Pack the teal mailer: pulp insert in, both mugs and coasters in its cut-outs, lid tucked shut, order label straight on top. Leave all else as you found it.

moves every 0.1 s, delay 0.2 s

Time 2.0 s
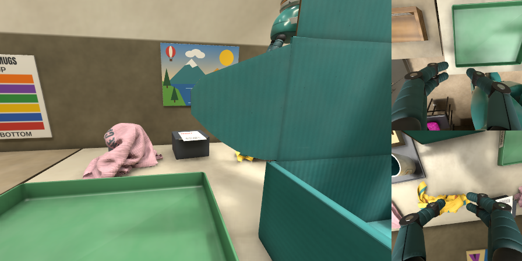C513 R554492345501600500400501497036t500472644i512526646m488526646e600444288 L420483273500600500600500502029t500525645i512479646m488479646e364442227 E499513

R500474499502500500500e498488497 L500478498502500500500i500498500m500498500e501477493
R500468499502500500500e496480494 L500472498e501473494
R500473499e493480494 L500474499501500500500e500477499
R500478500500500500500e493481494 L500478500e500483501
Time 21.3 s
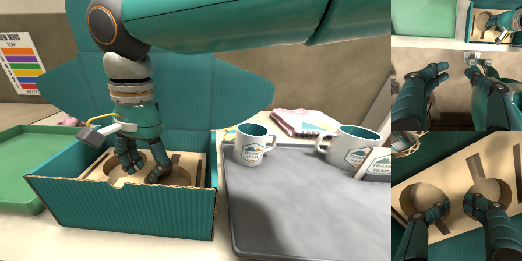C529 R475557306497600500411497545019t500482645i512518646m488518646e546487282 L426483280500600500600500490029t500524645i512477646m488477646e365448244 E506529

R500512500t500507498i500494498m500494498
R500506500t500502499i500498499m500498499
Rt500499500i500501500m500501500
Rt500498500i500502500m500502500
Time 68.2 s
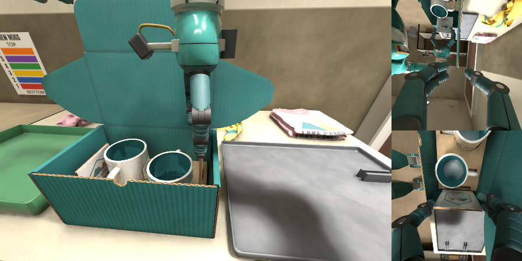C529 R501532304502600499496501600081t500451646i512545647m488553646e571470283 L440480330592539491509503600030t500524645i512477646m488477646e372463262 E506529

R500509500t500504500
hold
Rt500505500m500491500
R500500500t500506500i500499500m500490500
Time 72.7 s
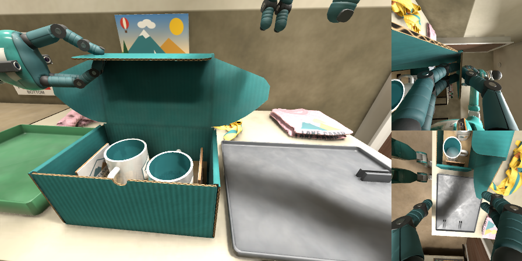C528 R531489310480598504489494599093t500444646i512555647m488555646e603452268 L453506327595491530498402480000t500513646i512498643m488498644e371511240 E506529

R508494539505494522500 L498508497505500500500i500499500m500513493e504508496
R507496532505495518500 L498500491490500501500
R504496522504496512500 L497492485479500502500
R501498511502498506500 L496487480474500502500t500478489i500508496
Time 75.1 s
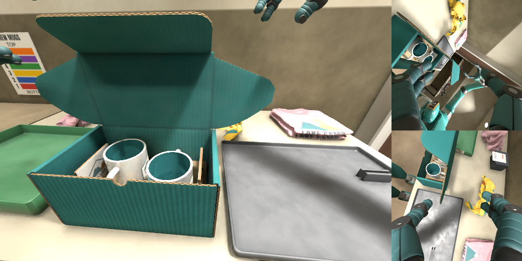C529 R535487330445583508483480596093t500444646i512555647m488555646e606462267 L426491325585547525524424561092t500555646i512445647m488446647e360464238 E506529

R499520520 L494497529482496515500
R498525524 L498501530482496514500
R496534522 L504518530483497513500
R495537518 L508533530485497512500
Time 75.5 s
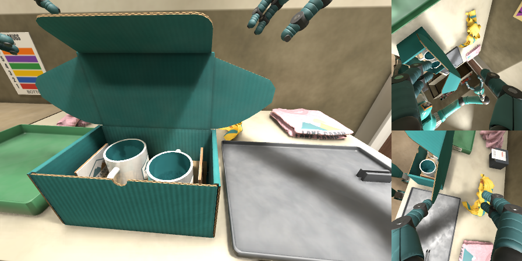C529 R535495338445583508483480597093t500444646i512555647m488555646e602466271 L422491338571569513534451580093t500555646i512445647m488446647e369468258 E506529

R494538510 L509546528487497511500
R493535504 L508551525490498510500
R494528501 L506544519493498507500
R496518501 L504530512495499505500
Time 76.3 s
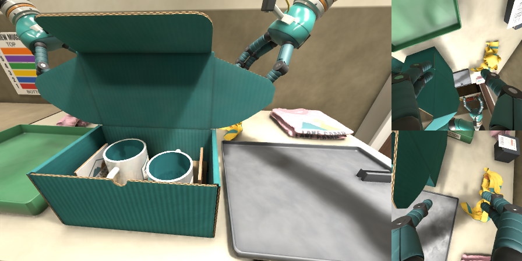C529 R531516343445583508483480596093t500444646i512555647m488555646e597477273 L425518352555583496538480590093t500555646i512445647m488446647e390474280 E506529

R500501499 L500501499500499500500
R501501494500500501500e507498496 L500501493
R501501486 L498501486500499500500
R499499477 L497499478
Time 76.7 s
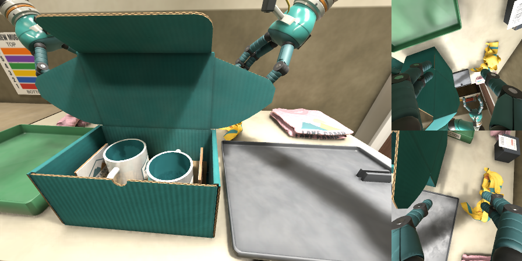C529 R531516342445583508483480597093t500444646i512555647m488555646e598477272 L425518351555584496537480591093t500555646i512445647m488446647e389475279 E506529

R496499470501500500500 L498500471501499500500
R493497465502500500500 L500498465502499500500
R490496461503500500500 L503497461503500499500
R484496462504500500500 L509495461504501499500
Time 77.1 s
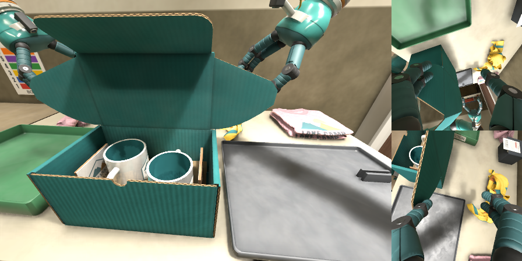C529 R530516330445583510484478596093t500444646i512555647m488555646e607477266 L425518339554584499535478591092t500555646i512445647m488446647e376474267 E506529

R477496467504500500500 L516495464503501499500
R472494475504500500500t500499500 L522494470503500499500m500498500
R469492482504499500500 L525493476504500499500
R469491489504499500500e488493512 L527492483505500499500m500497500
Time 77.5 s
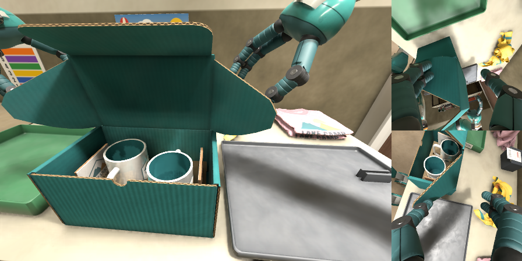C529 R520514316445582516484471594092t500445646i512555647m488555646e611477262 L431516324555583504535473589092t500555646i512445647m488447647e367470255 E506529

R471492495504500500500 L527492489505500500500
R477494498504500500500 L525492494504500500500
R485496497504500500500 L520494496504500499500m500498500
R492502491504501500500 L512499493503500499500
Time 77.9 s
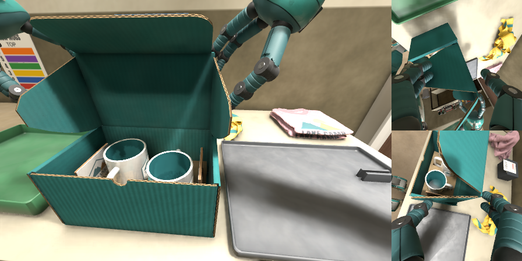C529 R508510313446581521483465592093t500444646i512555647m488555646e606474267 L442512319555583510536466587093t500555646i512445647m488445647e366467253 E506529

R496507486504501500500 L504503488503500499500
R498511484503500500500 L500507482503500499500
R499514484502500500500 L499510479503500500500
R499516486502500500500 L499512482503500500500m500501499
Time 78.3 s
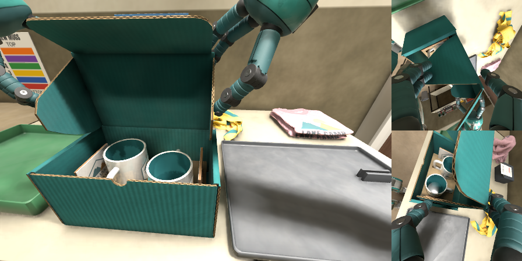C529 R506512308446580526483460590093t500444646i512556647m488555646e606476267 L445513314556582514535461585093t500555646i512445647m488444647e364465249 E506529

R498517488503500499500i500498500 L499513487
R498517490i500496500 L499515490502500500500
R500514492501500500500t500497499i500498500m500502500 L499516491502500500500
R504502493498500501500t500496499 L499514493
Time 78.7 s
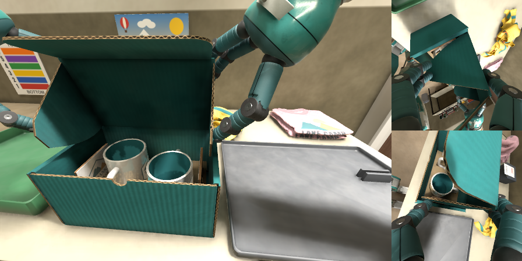C529 R505519303446580529483457589094t500445646i512558646m488555646e608480265 L445519308556581517535458584094t500556645i512445647m488445646e362463243 E506529

R509488495494500501500i500498500m500502500 L499511494501502500500
R512475497489500500500t500497500i500497501 L499509496499505502500m500500501
R510467496486502499500t500500501i500499500 L499507498497508505500
R498466492486506495500i500501500 L499507499496511506500t500495501
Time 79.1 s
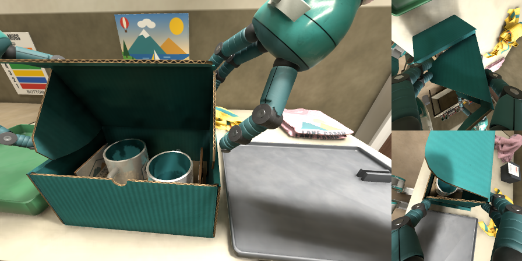C529 R509515301446581522484465592098t500441645i512556646m488556646e610477263 L445523305556581516538457582097t500559645i512445647m488445646e361464242 E506529

R487469488487509489500 L499506498495511506500t500494501
R478475486489511485500t500501500i500501500e459463529 L498506498495511505500t500493501m500502500
R472483487491512482500t500506500i500494500m500494500e447462529 L497507498494510505500t500493501i500502500
R463494492492511480500t500513500i500488500m500488500e432468530 L497507499494508505500t500490501i500505500m500505500
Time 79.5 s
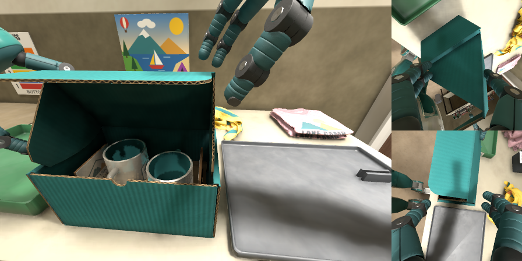C529 R505502296460591511492485599098t500441646i512557646m488556646e599463272 L444525305552586504553464577097t500559645i512445647m488445647e364468248 E506529

R455505498493510479500 L497505499496506503500
R449513501495509480500i500494500m500495500 L498505499497503502500t500497501i500499500m500499500
R447515502497507483500t500496500m500498500
R457519502499503490500t500503500i500492500m500492500
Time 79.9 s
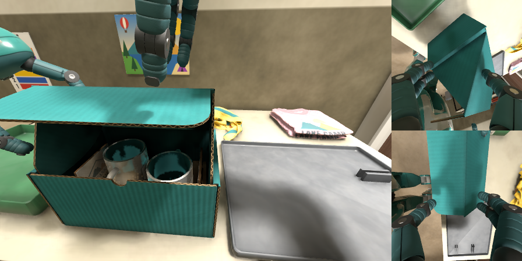C529 R487503294491599505505496600076t500453646i512546646m488546646e566452283 L443527305548587495561470574090t500556645i512449647m488449647e365471251 E506529

R470521502500501497500t500500499i500499500m500499500 Lt500497501
R480519502501500500500t500501500i500499500m500499500
R486515502502500501500t500501500i500502500m500503500 Lt500495501i500499500
R492508501
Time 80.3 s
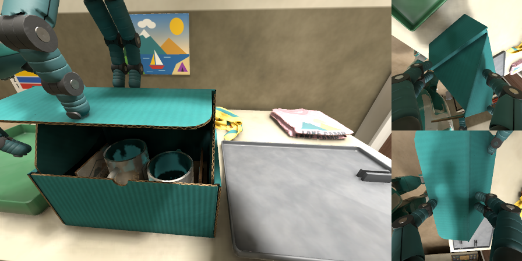C529 R472512295501600504508496600073t500453645i512543646m488543646e546455284 L443527305548588495561471574094t500558645i512446647m488446647e365471252 E506529

Rt500503500i500501500m500501500
Lt500496500
Lt500495500
L500501501500501502500
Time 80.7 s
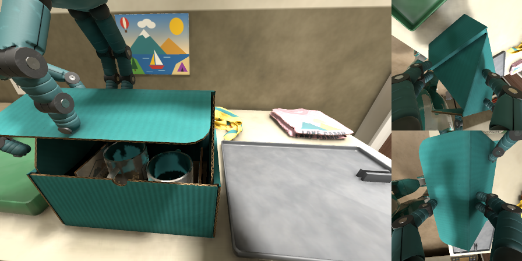C529 R470514295500600505508495600073t500454646i512544646m488544646e544456284 L443527305548588495561471574094t500557646i512446647m488446647e365471252 E506529

Rt500502500 L499502507503503509500
R501501500 L500503515505506515500
L503504523506509519500
R501501500500499500500 L507510529506512520500
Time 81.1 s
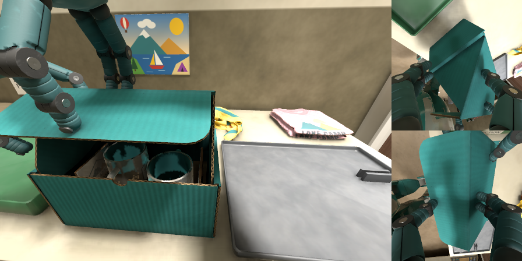C529 R471514295500600505508495600072t500455645i512544646m488544646e545456284 L442528308538593497567475570091t500554645i512446647m488446647e368472256 E506529

R501502500 L512524534504514517500t500502500
Rt500502500i500499500m500499500 L515535534502514513500t500503500
R500504501503500499500t500506500i500495500m500495500 L512533522503511509500
R500506501507500499500 L508523506504507505500
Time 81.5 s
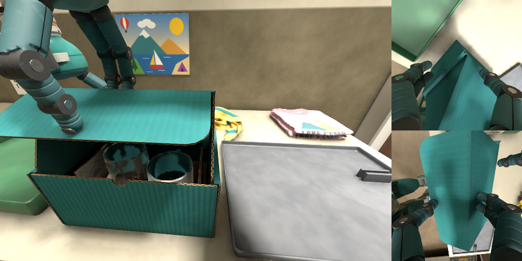C529 R471514295500600505507495600072t500455645i512544646m488545646e545456284 L446537322513599497584491553091t500554646i512446647m488446647e383480274 E506529

R500507501511500499500t500506500i500495500m500495500 L503515495503504503500
R500509503512500499500t500506499i500495500m500495500 L502510491502502502500
R500510504512500499500t500506499i500495500m500495500
R500509505511500499500t500506499i500495500m500495500 L500502498
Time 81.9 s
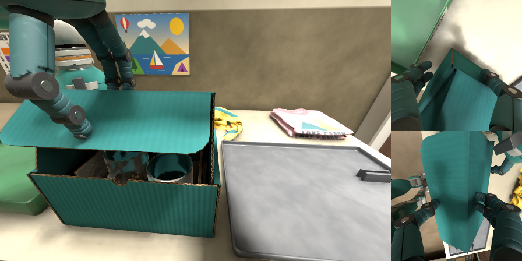C528 R471517296502598520507480598064t500459645i512540646m488540646e545455284 L448545322507600501588494546092t500555646i512446647m488446647e386483275 E506529

R500509506510500500500e497496499
R501508507509500500500t500506500i500495500m500495500 L500501499500501500500
R501508506508500499500i500496500m500496500
R500509505507500499500t500503500i500498500m500498500
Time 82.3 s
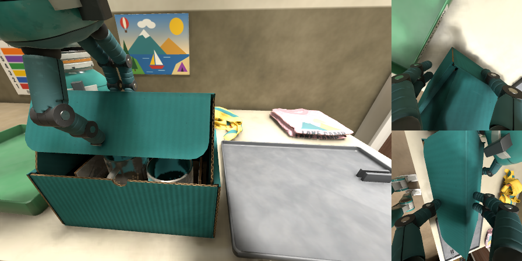C529 R471520299502594535507465594057t500462645i512537646m488537646e543453283 L448545321507600502588493546093t500556645i512446647m488446647e385483275 E506529

R500511501506500500500t500501500
R500513497504500500500
R500514495503500500500t500499500i500501500m500501500
R500515494
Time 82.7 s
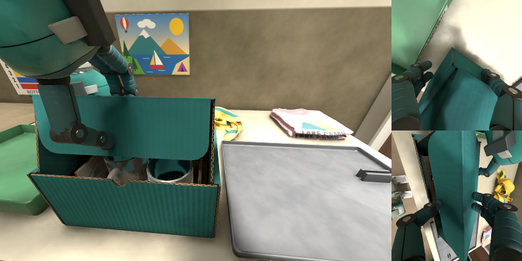C529 R471523299503590543506457590054t500464645i512535646m488536646e542455283 L448545321507600502589493546093t500556645i512446647m488446647e385483275 E506529

R499514494501500500500t500499500
R500511495501500500500
R500507498
Lt500499500
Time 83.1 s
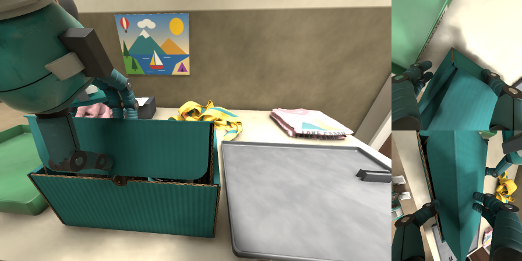C529 R471528296503589545506455589061t500460645i512538646m488538646e540457283 L448545322507600502589493546093t500556645i512446647m488446647e385483275 E506529

hold
R500502501
Lt500499500
R500504501495501500500
R500505500490501500500i500499501
R500505497488500501500m500499501
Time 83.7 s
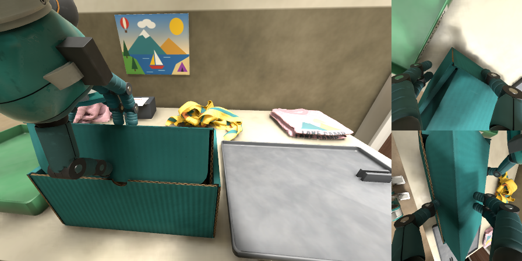C529 R471529296503589545506455589061t500460645i512538646m488538646e540458283 L448545322507600502589493546093t500556645i512446647m488446647e385483275 E506529

R499504493489500501500 L500499501
R499504490489500501500t500498500i500502500m500501500 L496492507
R499505489488500501500 L492487515500499499500i500504500m500505500
R499506491487500501500m500499500 L490491522502495496500i500511500m500512500
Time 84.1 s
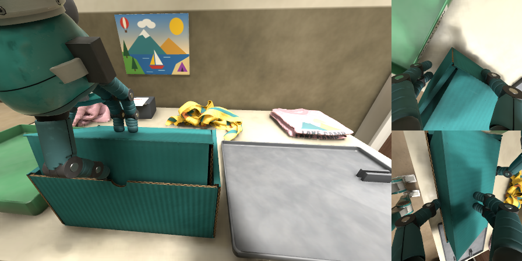C529 R470530294502595531507469595061t500462645i512540647m488540647e542461284 L448545322507600501589494546093t500556645i512446647m488446647e386482275 E506529

R499508495486500501500i500497500m500497500 L490499528505490493500i500511500m500512500
R499510497486500501500i500496500m500496500e503511501 L489503536508482489500i500511500m500512500e493502494
R500510498488500501500m500495500 L488503542511477486500i500512500m500512500
R500509499491500501500i500496500m500495500 L489504542514475486500i500512500m500512500
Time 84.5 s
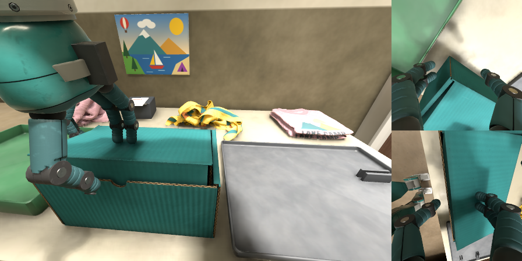C529 R470533291501599513508487599065t500460645i512542647m488543646e544465284 L444542333514599507582484555082t500555645i512455647m488456647e384482274 E506529

R500507499493500501500i500496500m500495500 L491504541517473486500i500512500m500512500
R500504499 L492503539518473488500i500512500m500512500
R500500500498500500500i500497500 L493504538519473490500t500491500i500502499m500502499
R500491500498498500500 L495505539520473491500t500482499i500506498m500505498
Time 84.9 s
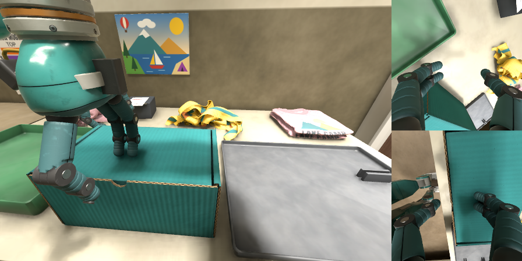C529 R470536290500600501508499600062t500460645i512539647m488539646e544468284 L440543352526590536550456575069t500555645i512468647m488470647e381486270 E506529

R503480502499495500500m500499501 L496505540521473493500t500488500i500505500m500503500
R512469510500486499500i500501500m500502500 L497505543521474496500t500488500i500504500
R521465517500477499500i500502500 L498506542519477498500t500488501i500503501m500502501
R528470522500471499500 L499504534514483499500t500488500
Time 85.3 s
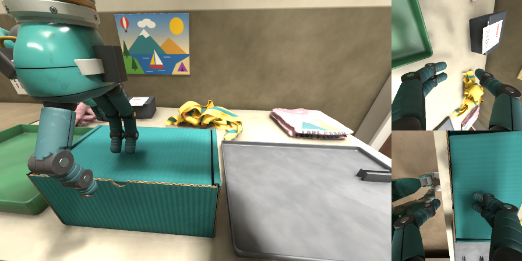C529 R472530291500600500502500600060t500460645i512537647m488537647e546464284 L437545370514572568514430570049t500541645i512475646m488475646e387497271 E506529

R532478525500468499500i500502500 L500503523509489500500t500488500
R533484526500467499500e525491499 L500501512t500494499i500505499m500505499
R533490526500467499500t500505501i500495500m500495500e523493499 Lt500488496i500511497m500511497
R532493526501466498500t500512501i500488500m500488500 Lt500498500i500501500m500501500
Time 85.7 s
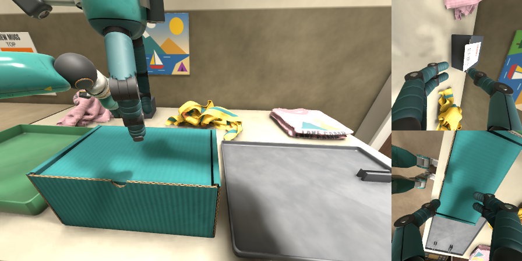C529 R484518301502600500459501591062t500460645i512539647m488539647e557459284 L436547383498559581498419559033t500528645i512477647m488477646e396505274 E506529

R531497525501466498500t500512500i500488500m500488500 Li500496501m500496501
R531497525501466499500t500512500i500488500m500488500 Lt500503502
R532499525501467499500t500512500i500488500m500488500
R532500525501467499500t500504499i500497499m500497499
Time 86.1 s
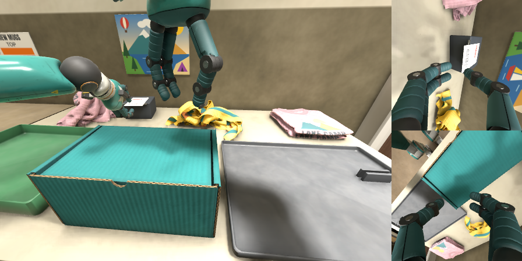C529 R498515312503600502420502559041t500471646i512529647m488529647e567458284 L436547384498558581499419558027t500524645i512480646m488479646e396505274 E506529

R533501525501467499500t500511497i500492498m500492498
R535502527502466499500t500502500i500499500m500499500e521499495
R536501527502467499500t500509498i500493499m500493499
R537501528502469499500t500499501i500499501m500499501
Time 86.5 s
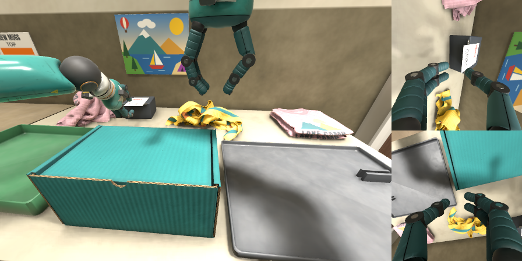C529 R513515323503600504401502514022t500481644i512520646m488520646e576459282 L436546384498558581499419558030t500524645i512477647m488477646e396505274 E506529

R535502526501474499500t500505499i500496499m500496499
R527502520501481500500t500496502i500501501m500501501
R517500513501489500500t500497501
R508500506501495499500
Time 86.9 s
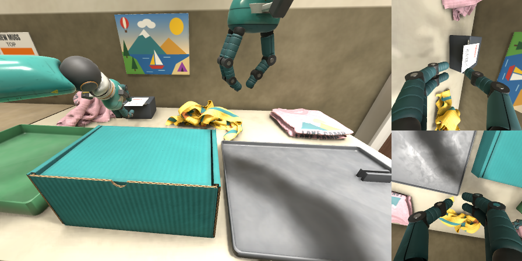C529 R528516335501600507404503472015t500485644i512517646m488517646e583460280 L436547384498558581499419558030t500524645i512477647m488477646e396505274 E506529

hold
hold
L500501501
L499504508501499500500
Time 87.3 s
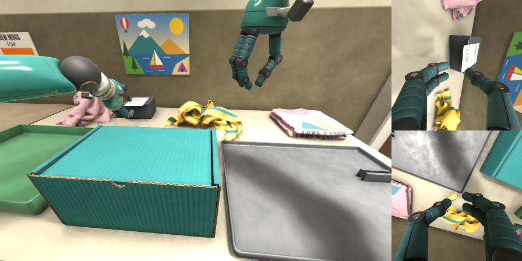C529 R531516337501600508406504465020t500481645i512518647m488518647e584460280 L436547384498558581499419558030t500524645i512477647m488477646e396505274 E506529

L498507516i500501500
L498508520t500496499i500503499m500503499
L499508521t500499500i500501500m500500501
L499506520t500497499i500502499m500502499
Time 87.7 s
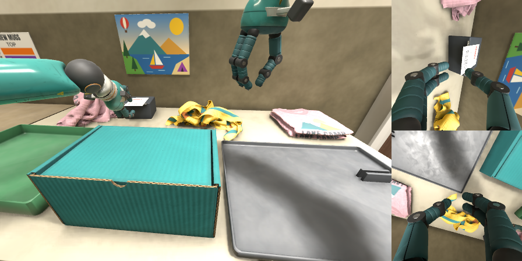C529 R531516337501600508406504465020t500481645i512518647m488518647e584460280 L435549388497557582498418557030t500524645i512478647m488477646e401505277 E506529

L499504518t500497500i500503500m500503500
L499502516t500496500i500504500m500505500
L500502513t500497501
L500501507t500497501i500504501m500504501
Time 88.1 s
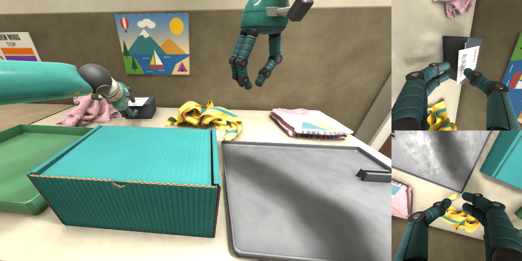C529 R531516337501600508406504465020t500481645i512518647m488518647e584460280 L435551397497557582498418557024t500521645i512480646m488480646e409504282 E506529

Lt500496500i500504500m500505500
Lt500495500i500505500m500505500
L499499500t500495500i500505500m500506500
Lt500495500i500505500m500505500
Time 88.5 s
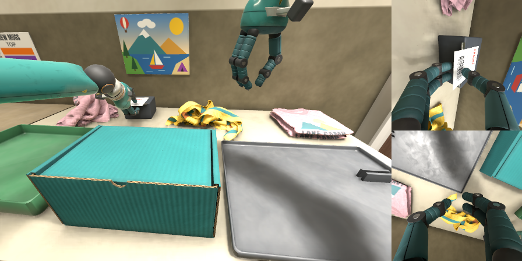C529 R531516337501600508406504465020t500481645i512518647m488518647e584460280 L435551399497557582498418557015t500517645i512485647m488485647e411503283 E506529

Lt500495500i500505500m500506500
Lt500495500i500505500m500506500
Lt500500499i500505500m500506500
L500501500t500498499i500501499m500501499
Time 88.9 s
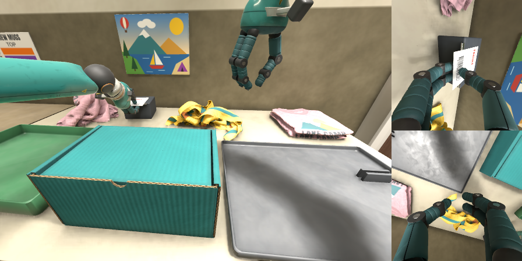C529 R531516337501600508406504465020t500481645i512518647m488518647e584460280 L435551399497557582498418557004t500511646i512490647m488491647e411503283 E506529

Lt500494497i500503498m500504498
Lt500491497i500504498
Lt500491497m500505498
L500499499t500491497i500505498
